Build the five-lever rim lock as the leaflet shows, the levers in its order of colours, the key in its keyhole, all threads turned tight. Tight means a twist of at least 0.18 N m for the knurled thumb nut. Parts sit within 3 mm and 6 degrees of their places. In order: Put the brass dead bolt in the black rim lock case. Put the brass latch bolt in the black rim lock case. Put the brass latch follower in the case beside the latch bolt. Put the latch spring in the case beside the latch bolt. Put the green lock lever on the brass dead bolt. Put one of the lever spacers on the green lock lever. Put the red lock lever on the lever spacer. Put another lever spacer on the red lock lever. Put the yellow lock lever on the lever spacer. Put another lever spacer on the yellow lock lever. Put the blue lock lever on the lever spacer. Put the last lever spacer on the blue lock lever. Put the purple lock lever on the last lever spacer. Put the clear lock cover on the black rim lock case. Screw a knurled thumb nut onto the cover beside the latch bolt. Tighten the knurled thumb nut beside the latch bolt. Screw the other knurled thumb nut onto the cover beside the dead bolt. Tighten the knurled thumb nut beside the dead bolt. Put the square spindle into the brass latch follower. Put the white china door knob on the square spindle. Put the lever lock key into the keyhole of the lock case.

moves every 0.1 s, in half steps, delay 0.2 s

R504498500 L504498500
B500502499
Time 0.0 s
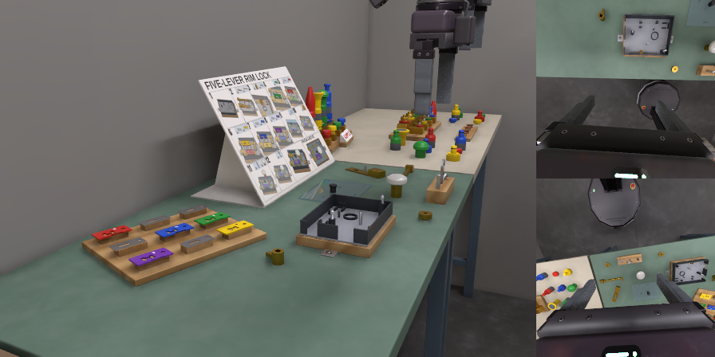C517 R604512511500600500447500415110e686425530 L559529427500600500553500585110e623443388

B502506498
B504512496
B505518493
B506523491
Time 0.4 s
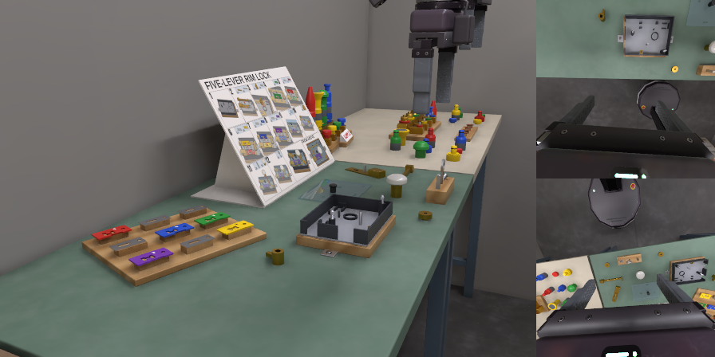C517 R604512511500600500447500415110e686425529 L558528427500600500553500585110e622443388

B508529489
L503498499 B510534487
B512538485
R502500501 B513542484
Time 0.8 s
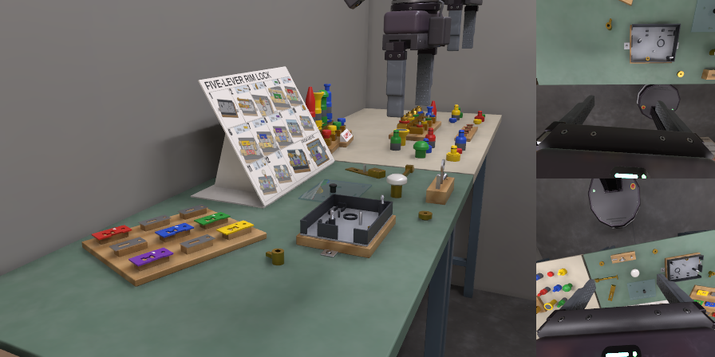C517 R596512506500600500444500417110e679425523 L548529423500600500556500583110e612444383

B513546482
B514549481
B515552480
B516554479
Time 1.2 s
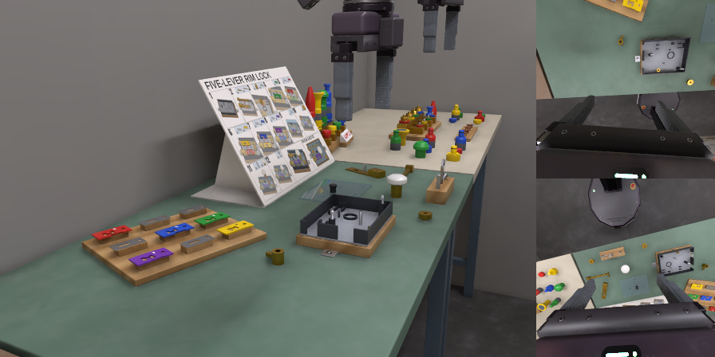C517 R583512498500600500440500420110e668425511 L530529419500600500560500580110e593443376

B517555478
B517556478
B517556478
B517556478
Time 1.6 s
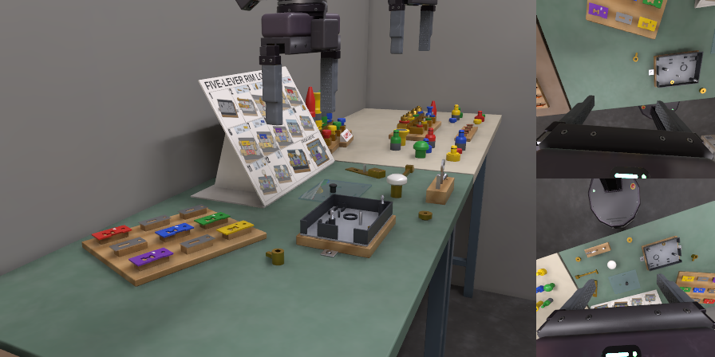C517 R566512490500600500435500424110e652425498 L508529414500600500565500576110e569443367

B516555479
B516554479
R504498500 B515552480
B515549481
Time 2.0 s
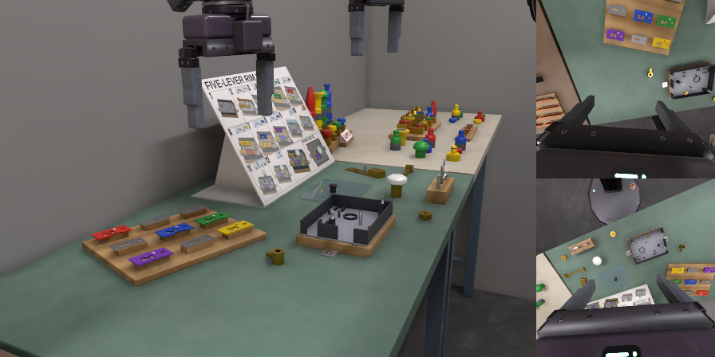C517 R548512482500600500430500429110e634425484 L485529410500600500570500571110e542443359

B514545482
B512541484
B511537486
B510533487
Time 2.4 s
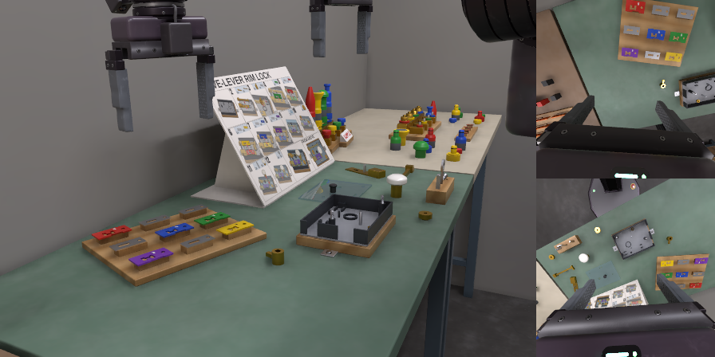C517 R532512477501600500426500433110e618425474 L465529409500600500574500567110e519443355

B508529489
B506523491
B505517493
B503512495
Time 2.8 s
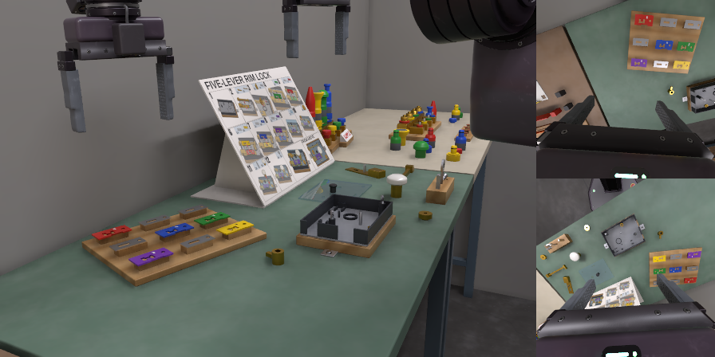C517 R521512474500600500423500436110e607425467 L452529408500600500577500564110e503443352

B502506498
hold
hold
hold
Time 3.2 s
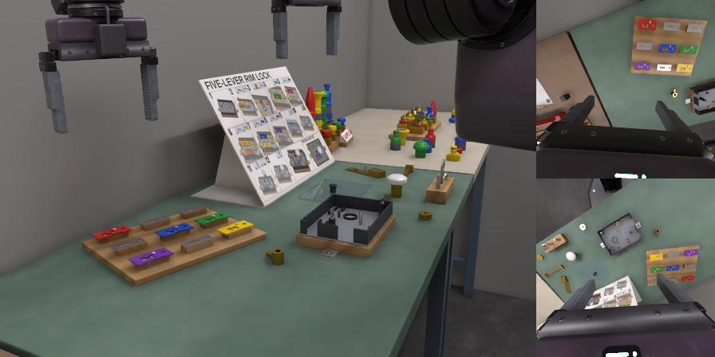C517 R518512473500600500423500437110e602425465 L448529408500600500577500563110e496443351

hold
hold
R510498512500506500460
R523498530500514500460
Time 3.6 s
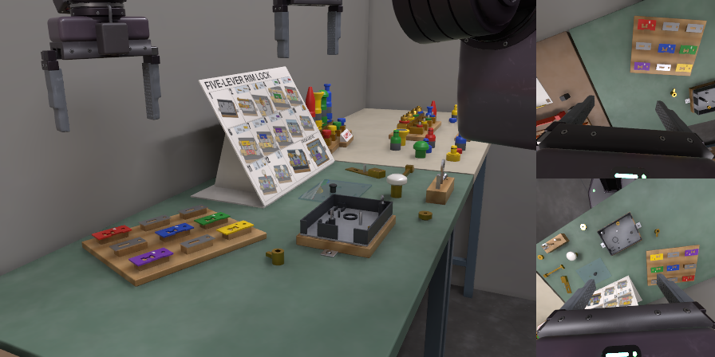C517 R519512473500600500423500437110e602425465 L449529408500600500577500563110e497443351

R534498551500524500460
R541500564500534500500
R547502571500542500460
R546502573500548500460
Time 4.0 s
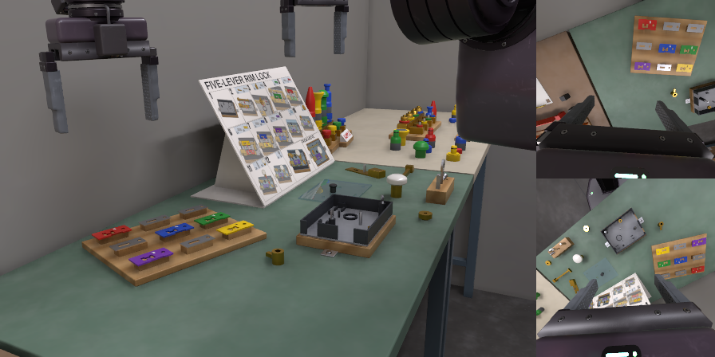C517 R523512481501600500415500448095e605425467 L449529408500600500577500563110e496443351

R544504572500554500469e520510549
R545508570502556501500e519518564
R544510568502556501500e519526568
R542512567500556500500e515530566
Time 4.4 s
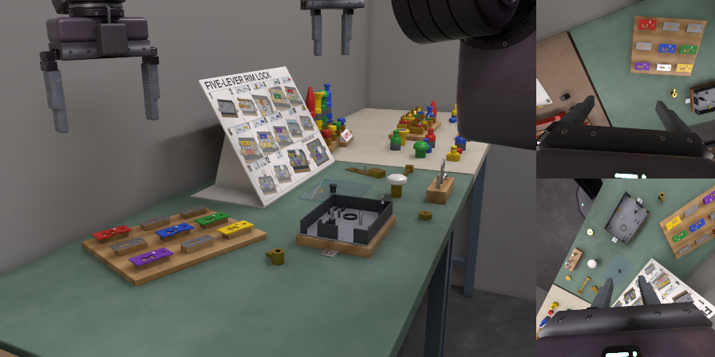C517 R532513497500600499401500484042e611425476 L449529408500600500577500563110e496443351

R541514564500558500500e514534561
R541516561500560500500e514538561
R540520559501560498500e514540556
R538522558501560498500
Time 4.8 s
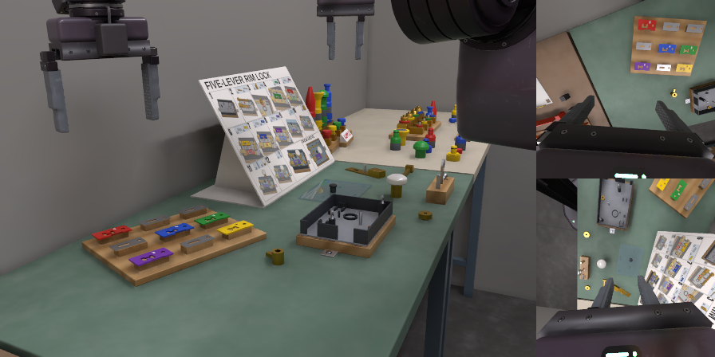C517 R541516512500600499404500528042e617431491 L449529408500600500577500563110e496444351

R536524557500560500500
R536526557502560501500
R535530554502560501500
R534534551500560500500
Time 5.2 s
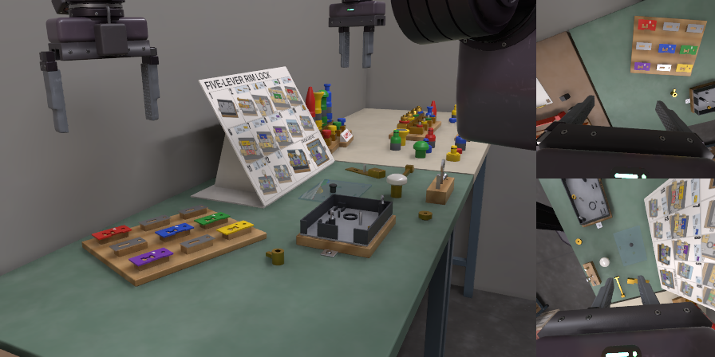C517 R549521525500600499427500569042e621438501 L449529408500600500577500563110e497444351

R533540550500560500500
R532542548500560500500
R531546545500560500500
R529550544500560500500
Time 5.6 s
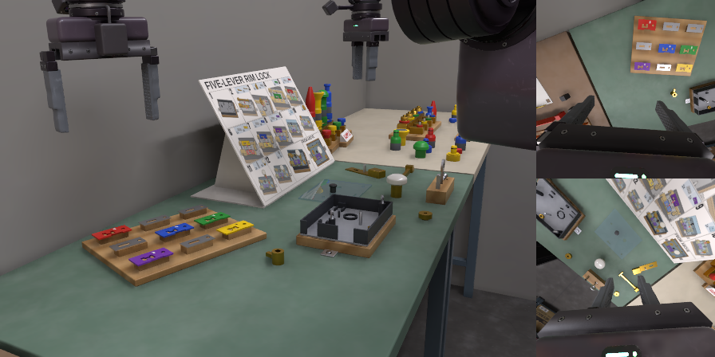C517 R556530537500600500466500594042e625445508 L449529408500600500577500563110e497444351

R526556541502558501500
R525560535503558499500
R522564532500558500500
R521570529500556500500
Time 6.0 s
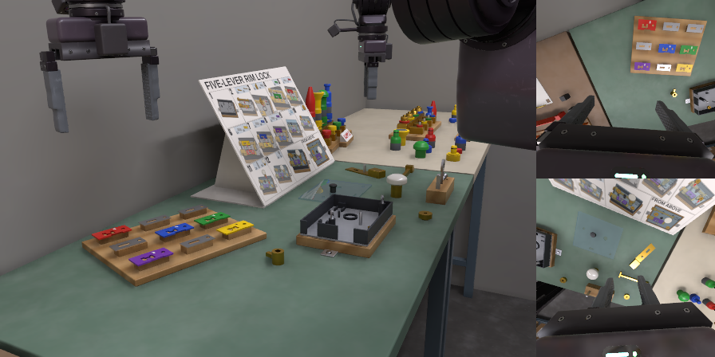C517 R561542546500600500511500599042e628453514 L449529408500600500577500563110e497444351

R519574525500556500500
R514578521502554501500
R512582515502550501500e494562521
R511584510500546500500
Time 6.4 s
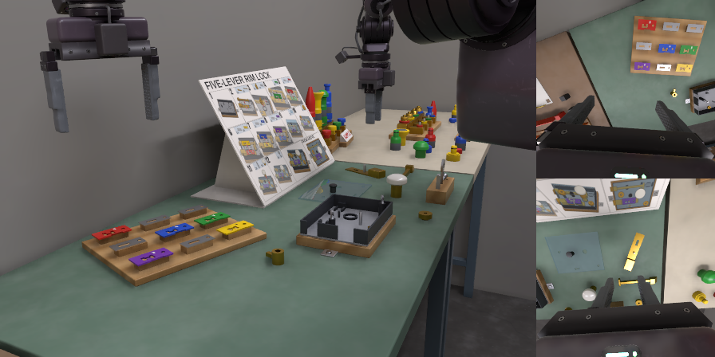C517 R565558553500600499552500585042e629463519 L449529408500600500577500563110e497444351

R508576506500538500500
R504562502502528501500
R501546498502516501500e492542507
R503530499502508501500e497534505
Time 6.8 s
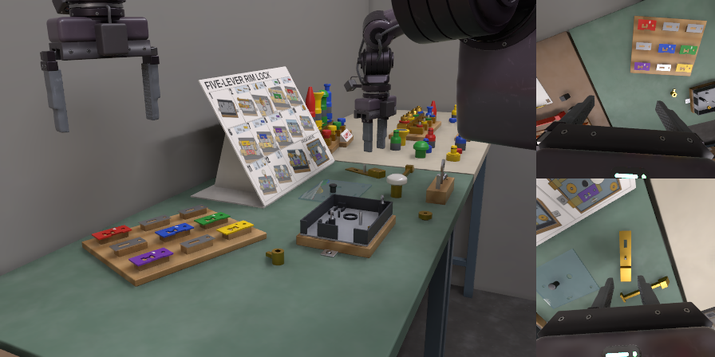C517 R567576555501600499577500564042e628475523 L449529408500600500577500563110e497444351

R504516500
hold
hold
hold
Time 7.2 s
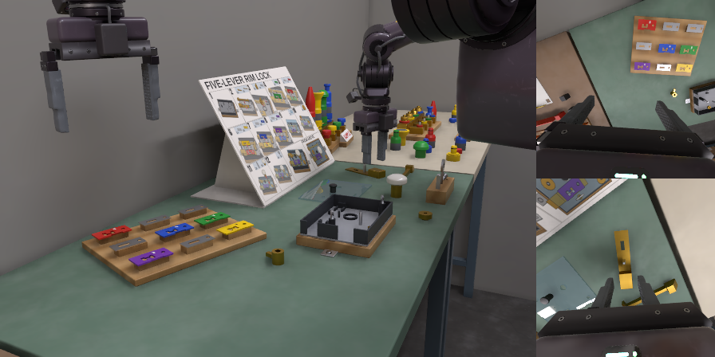C517 R567582555500600500580500559042e628482524 L449529408500600500577500563110e497444351

hold
hold
R504496497
R505496498
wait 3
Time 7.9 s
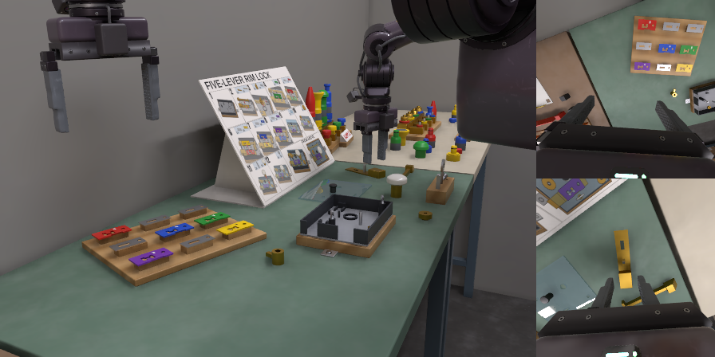C517 R567581555500600500580500560042e628481524 L449529408500600500577500563110e497444351

R501510498
R498522499497498501500
R500530500
R503532499
R503526499
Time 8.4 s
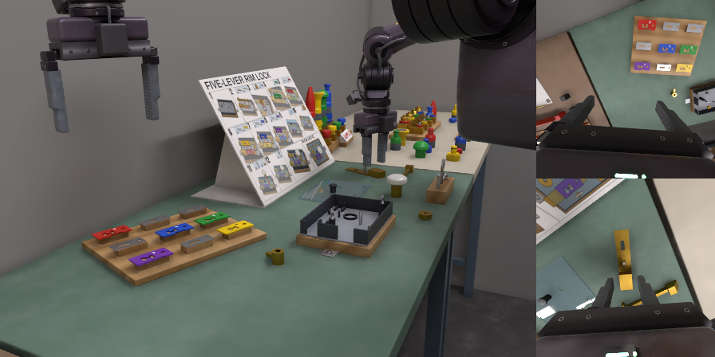C517 R567584555500600499580500560042e627483524 L449529408500600500577500563110e497444351

R503516499
R501506498
R502502496
hold
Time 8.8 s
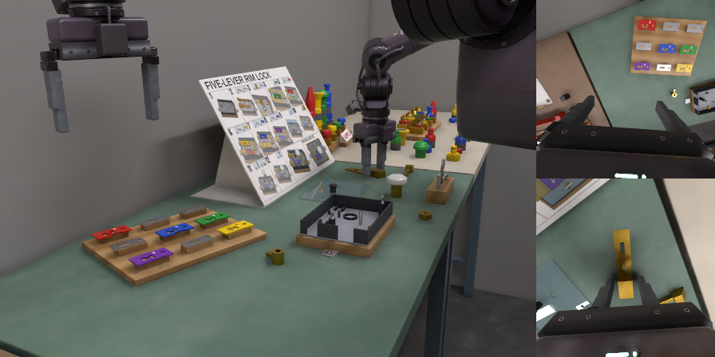C517 R567590555500600499580501560042e626486524 L449529408500600500577500563110e497444351

R503500499500500500460
R503498499500500500460
R503498499500500500460
R503498499502500501464
